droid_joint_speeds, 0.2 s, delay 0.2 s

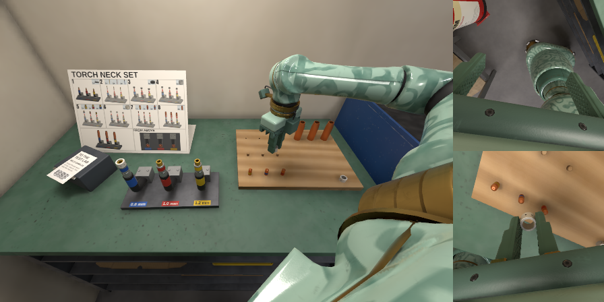R joints 123 89 -114 121 125 -109 68, 375 -425 139, -1 -1 -100, 0 -100 1, 20. L joints 144 65 -109 123 158 -121 98, 383 290 299, 0 0 -100, 0 -100 0, 110. Torso joints 273. Base. Head -40 44. Camera 156 -53 512, 55 -46 -69, -64 -77 0

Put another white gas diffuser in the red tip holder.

[0.06, -0.75, 0.00, -0.08, 0.15, 0.22, 0.25, 0.90, -0.04, 0.01, 0.00, 0.01, -0.05, 0.03, -0.02, 0.00, 0.011, 0.000, 0.000, 0.00, 0.00, 0.00]
